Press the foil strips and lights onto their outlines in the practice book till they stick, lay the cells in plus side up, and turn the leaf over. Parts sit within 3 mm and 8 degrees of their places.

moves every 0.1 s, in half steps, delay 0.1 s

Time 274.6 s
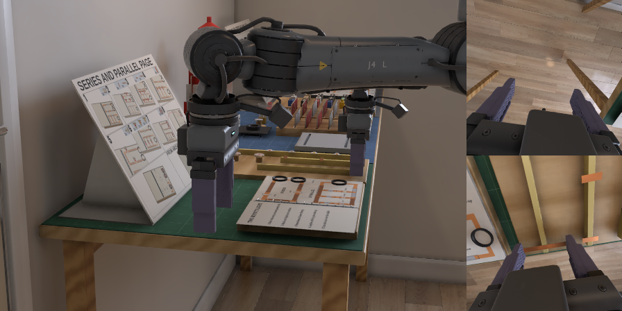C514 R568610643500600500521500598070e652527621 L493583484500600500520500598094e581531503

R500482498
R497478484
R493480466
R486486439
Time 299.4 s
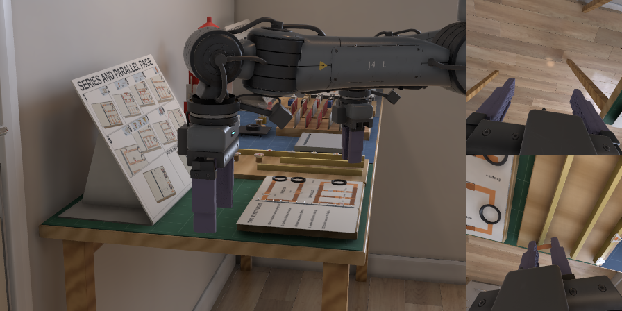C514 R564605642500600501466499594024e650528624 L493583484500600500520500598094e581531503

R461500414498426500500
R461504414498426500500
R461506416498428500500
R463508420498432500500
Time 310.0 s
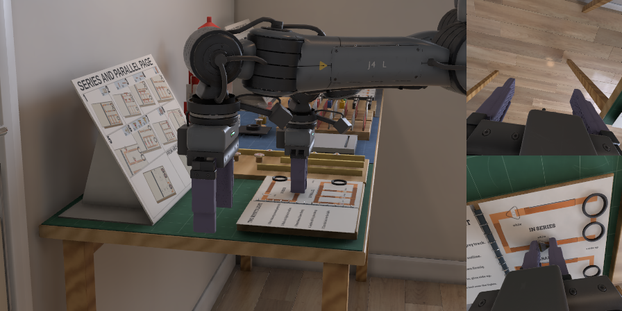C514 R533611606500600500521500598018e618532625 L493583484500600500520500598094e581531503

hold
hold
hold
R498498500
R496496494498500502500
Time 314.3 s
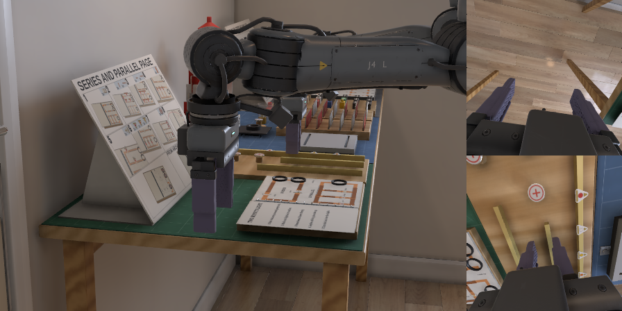C514 R534606669500600499521501598028e614532633 L493583484500600500520500598094e581531503

R502510560502500500500
R501514536
R501516516
R502516504
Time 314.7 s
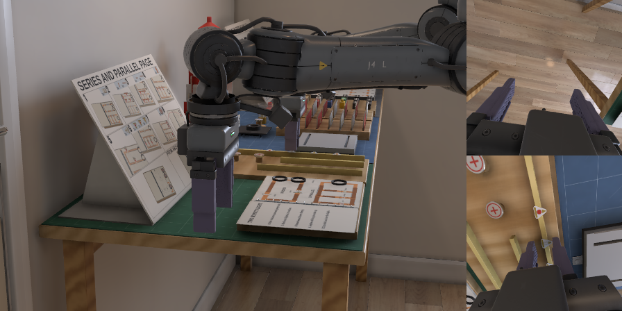C514 R535608683500600499521501598028e610531639 L493583484500600500520500598094e581531503

R500510500
hold
hold
R500500500500500500488
hold
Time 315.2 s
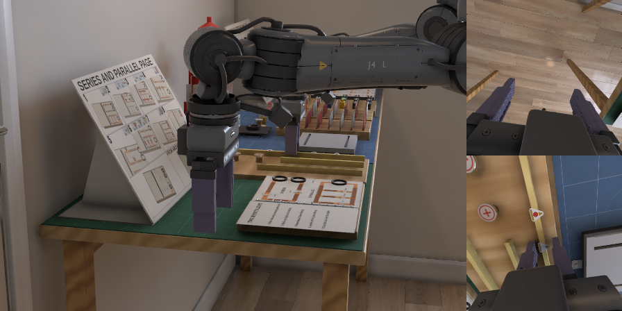C514 R535610684500600500521500598028e610531640 L493583484500600500520500598094e581531503

hold
hold
R500498500
R500490500
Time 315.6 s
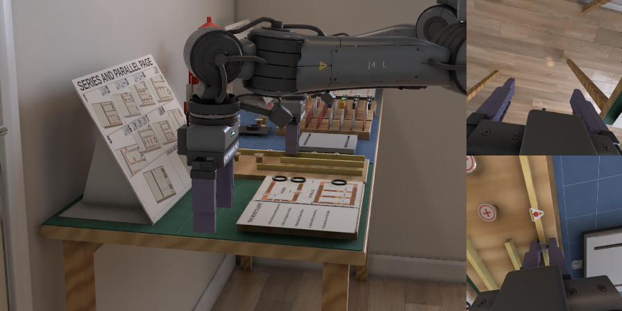C514 R535611683500600500521500598018e610531640 L493583484500600500520500598094e581531503

R500484498500498500500
R497484486500484500500
R493486470500466500500
R486488443500440500500
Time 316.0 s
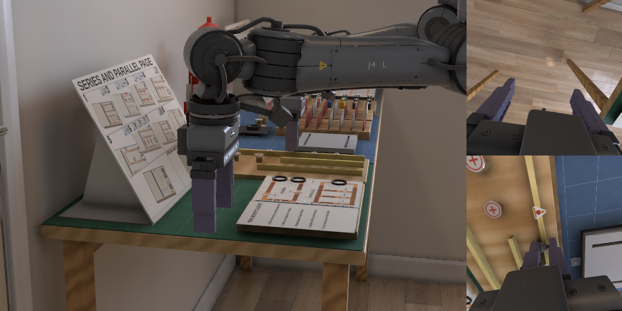C514 R535608682500600500516500599018e611531639 L493583484500600500520500598094e581531503

R483492423500418500500
R479494413500406500500
R479496413500404500500
R479496415500406500500
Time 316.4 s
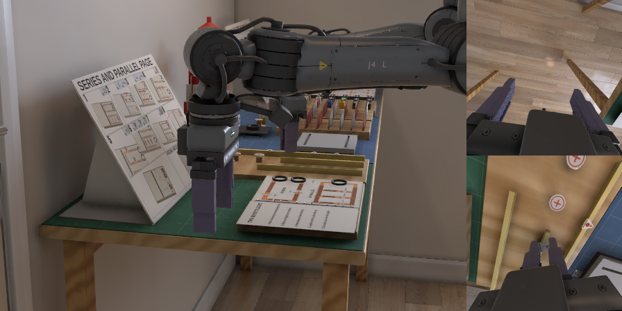C514 R531606667500600500459500591018e613531638 L493583484500600500520500598094e581531503

R479498413500406500500
R480498411498404500500
R479500413498404500500
R477500413498406500500
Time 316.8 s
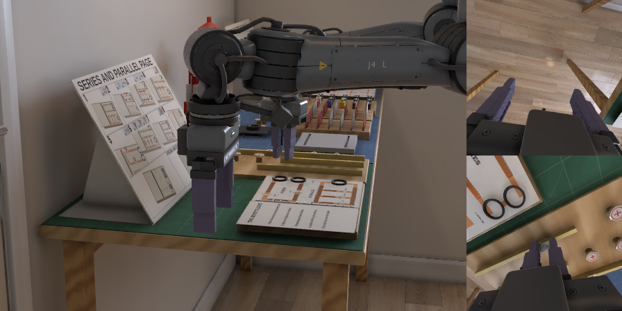C514 R527605647500600501408500540018e611531640 L493583484500600500520500598094e581531503

R477502413500406500500
R479502413500406500500
R481504413498406500500
R479506413498406500500
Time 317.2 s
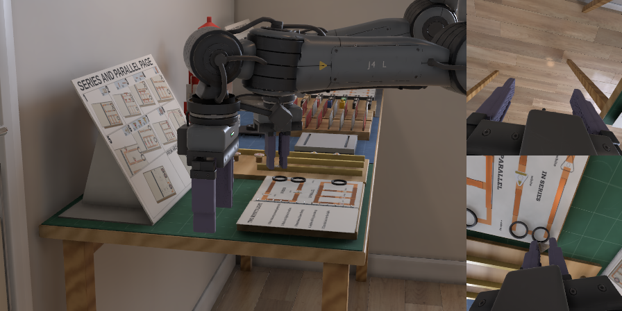C514 R522605628500600501405500468018e602529643 L493583484500600500520500598094e581531503

R479506415500406500500e440482494
R479506419500412500500
R483508425498422500500
R486510447498442500500
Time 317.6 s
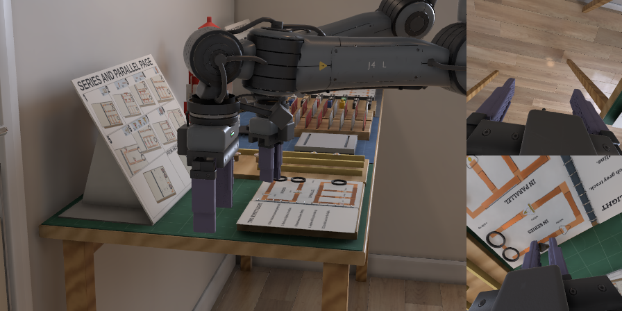C514 R518607609500600501450500413018e589524642 L493583484500600500520500598094e581531503

R493514470500464500500
R499516486500484500500
R498514494
hold
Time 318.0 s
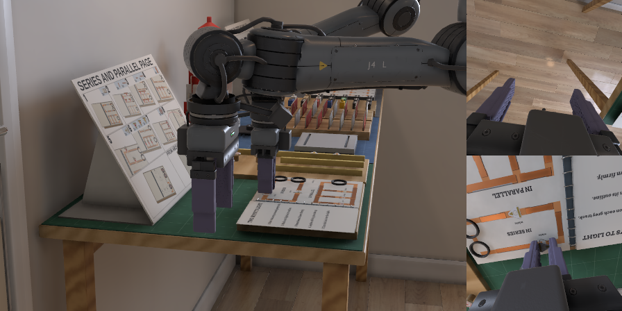C514 R516610601500600501479500402018e581521640 L493583484500600500520500598094e581531503

R500502500
hold
hold
R500500502500500500506
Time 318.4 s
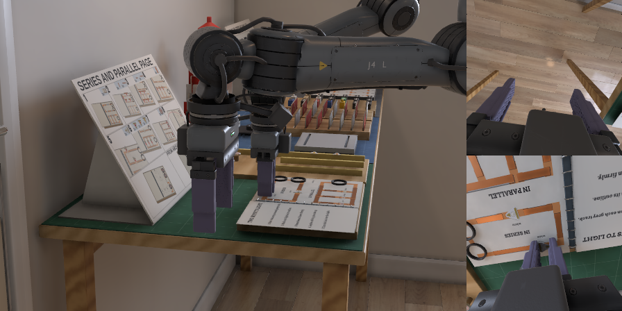C514 R516611601500600500479500402018e581521640 L493583484500600500520500598094e581531503

hold
hold
hold
hold
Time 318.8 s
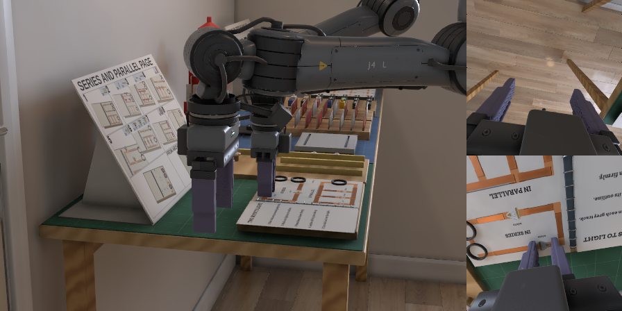C514 R516611601500600500479500402024e581521640 L493583484500600500520500598094e581531503

R498498500
R500496502
R504494512502500500500
R507496524504500498500
R505500524504500498500
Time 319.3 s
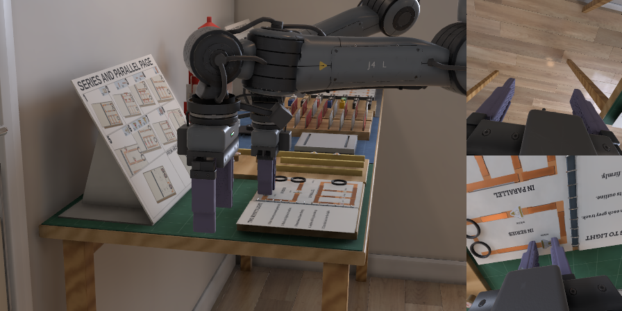C514 R516610603500600501479501402024e582521641 L493583484500600500520500598094e581531503

R503502518504500498500
R502504510
R500504504
R502504500
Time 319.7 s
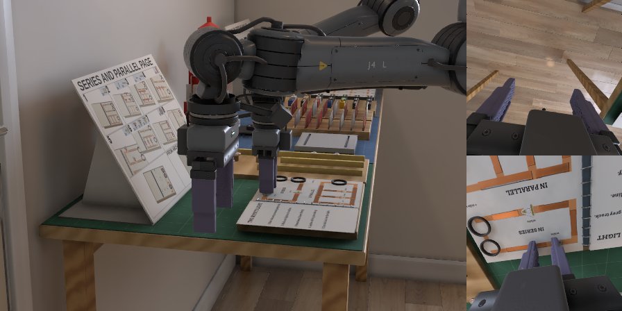C514 R517611606501600504479504402024e582521642 L493583484500600500520500598094e581531503

R502504500
hold
hold
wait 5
R500500500
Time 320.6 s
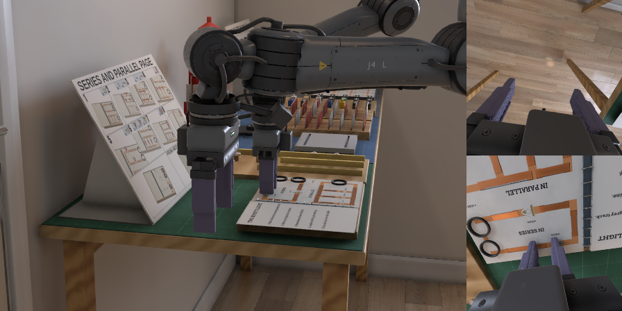C514 R517611606501600503479503402024e582521643 L493583484500600500520500598094e581531503

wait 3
R500492500500500500504
R500484502500502500500
R501482514500516500500
R503484530500534500500
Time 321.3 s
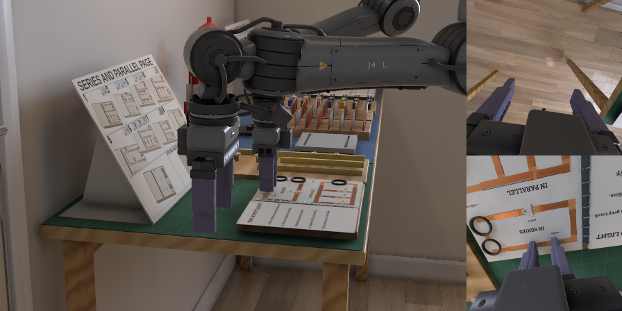C514 R517609606501600503478503402024e582521643 L493583484500600500520500598094e581531503

R504488552500560500500e538516506
R505492574500584500500e548520504
R507494584498594500500e548518504
R505494584500594502500e544516502
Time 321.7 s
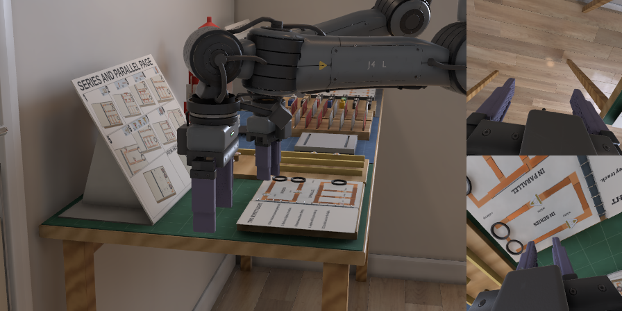C514 R518606617502600502438503421028e590524644 L493583484500600500520500598094e581531503

R505496584500594502500
R507498582500594500500
R505498584500594500500
R503498584502594502500
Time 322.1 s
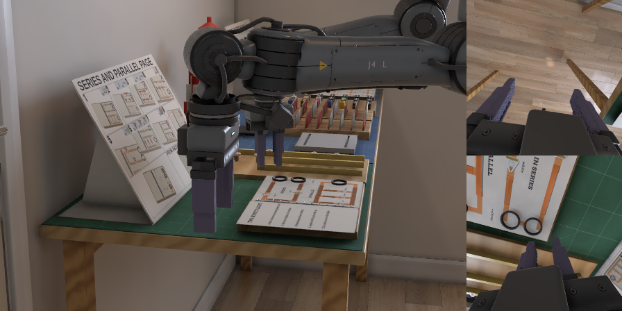C514 R519605636502600500401502483028e598528644 L493583484500600500520500598094e581531503

R505500584502596500500
R505500584502594500500
R503502582502594502500
R505502584502594502500
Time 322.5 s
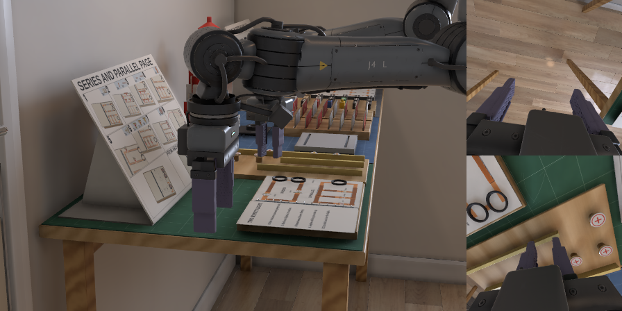C514 R520605655501600499416502554028e602529643 L493583484500600500520500598094e581531503

R505504584502594500500
R503504584502592500500
R501504580502588500500
R501506572502580500500
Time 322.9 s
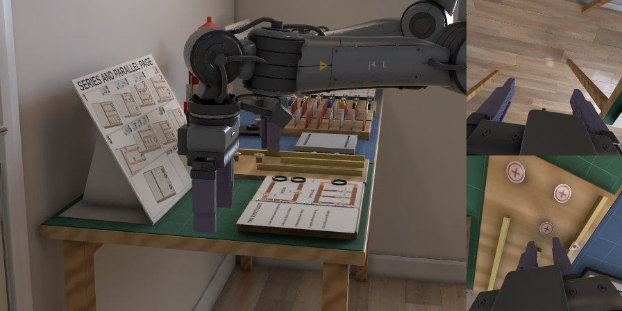C514 R521606674500600499474501596028e601528644 L493583484500600500520500598094e581531503

R502510552502558500500
R501512530502534500500
R502516512502514500500
R498516504502504500500
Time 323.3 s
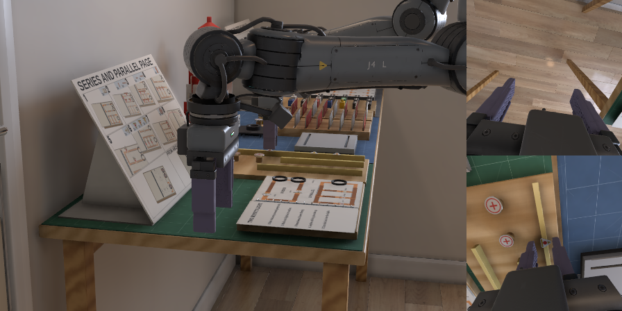C514 R522608686500600499520501598028e598527646 L493583484500600500520500598094e581531503

R498510500
hold
hold
R502500500500498500488
hold
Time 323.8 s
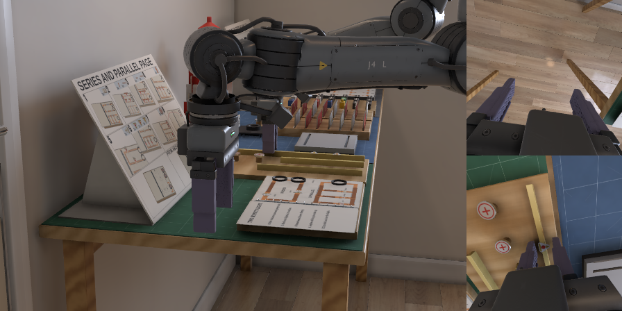C514 R522610686500600500521500598028e597527647 L493583484500600500520500598094e581531503

R500502502
hold
hold
hold
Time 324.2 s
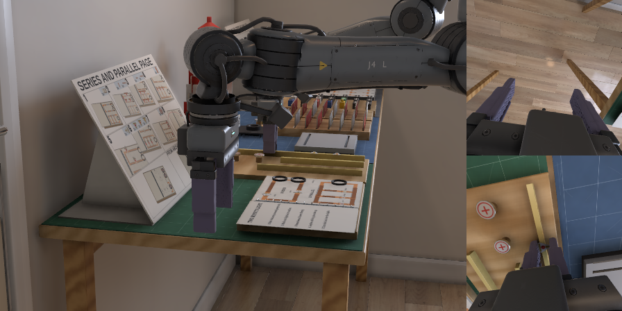C514 R522611686500600500521500598018e597527647 L493583484500600500520500598094e581531503

R500498500
R500490500
R502484496500502500500
R505484484500508500500
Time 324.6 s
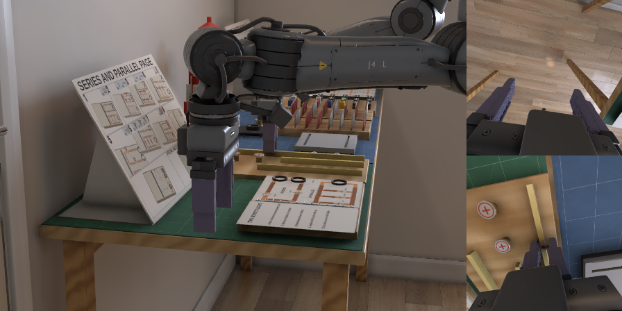C514 R522610687500600500521500598018e598527647 L493583484500600500520500598094e581531503

R509486466500514500500
R518490439500526500500
R525494415500538500500
R530496403500542500500
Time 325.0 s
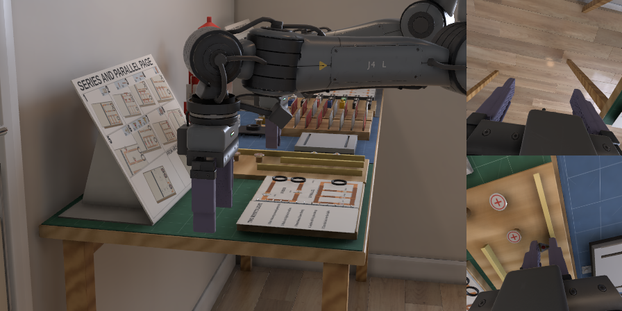C514 R524606679500600500532500595018e603529640 L493583484500600500520500598094e581531503

R530496405500542500500
R530496407500542500500
R528498407500544500500
R528500405498544500500
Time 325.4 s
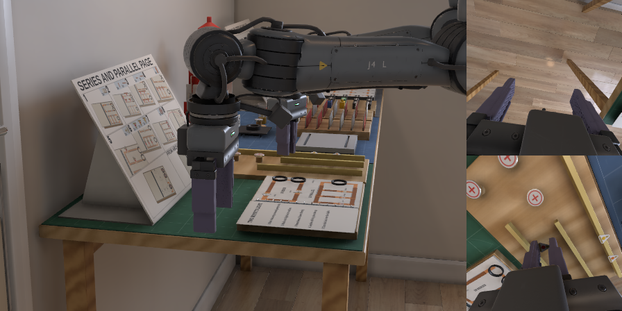C514 R531605658500600501561500579018e615532629 L493583484500600500520500598094e581531503

R528500407498542500500
R530500407500542498500
R530500407500542498500
R530502407500542500500
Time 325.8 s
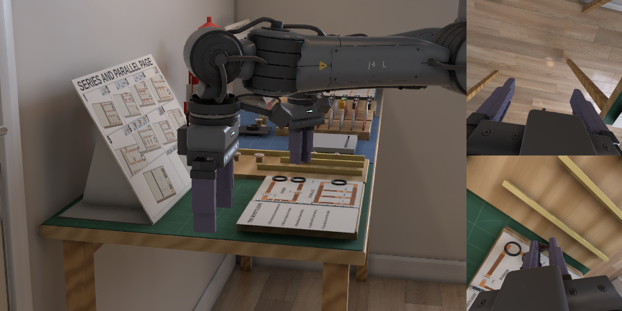C514 R537605637500600500584500554018e624532624 L493583484500600500520500598094e581531503

R528504407500542500500
R528504407500542500500
R528504405500542500500
R530506405498542500500
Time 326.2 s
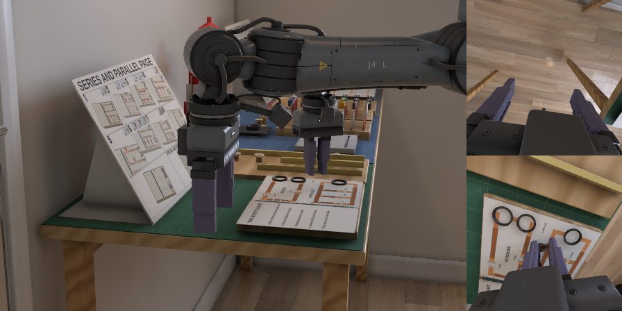C514 R543606616500600500597500524018e629532622 L493583484500600500520500598094e581531503

R530508407498540500500
R528508411500538500500
R523508421500536500500
R516510443500526500500
